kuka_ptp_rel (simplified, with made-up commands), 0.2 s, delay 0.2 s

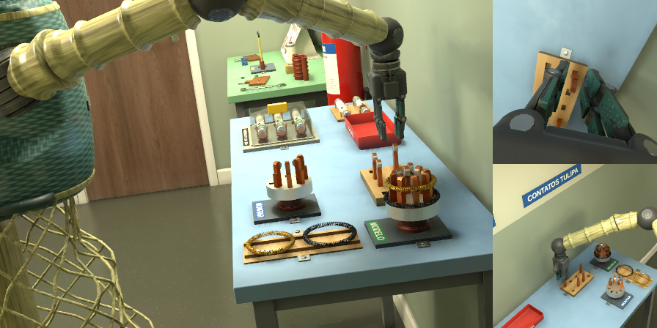R joints 111 28 48 73 -60 -67 -51, 916 -228 993, -1 1 -100, 99 -13 -1, 28. Torso joints 704. Base. Camera 372 -1821 1493, 11 95 -31, 98 -16 -13

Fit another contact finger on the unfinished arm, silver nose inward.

PTP_REL {A1 -0.05, A2 -0.03, A3 0.00, A4 -0.10, A5 0.02, A6 -0.01, A7 -0.06}
